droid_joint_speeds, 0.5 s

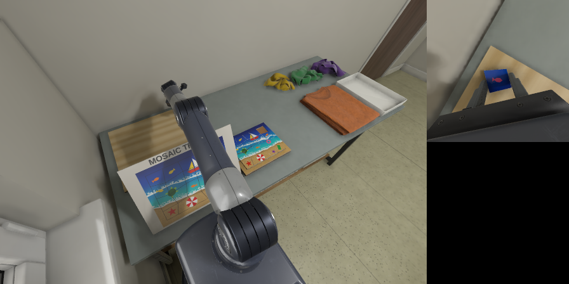R joints 5 89 18 -16 57 45, 800 -111 836, 28 -25 -93, -68 -73 -1, 49. Torso joints 572. Base. Head -29 53. Camera 8 117 1590, 53 -29 -80, -48 -88 0

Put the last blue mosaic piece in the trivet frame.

[0.00, -0.03, 0.00, 0.01, 0.03, -0.01, 0.61, 0.000, 0.000, 0.000, 0.000, 0.00, 0.00]
